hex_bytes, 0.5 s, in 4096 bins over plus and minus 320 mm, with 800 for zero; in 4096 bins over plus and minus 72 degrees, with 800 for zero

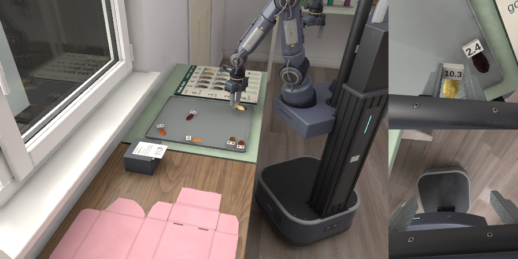R 627 574 1679, 0 100 0, 94 0 35, 110. L 192 756 1300, 0 100 0, 76 0 65, 29. Base. Camera 815, 0 58 82, 100 0 0

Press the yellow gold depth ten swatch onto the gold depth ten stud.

7FE8027FF800800800000A1DA407D57FE7F66DBD2A800800800
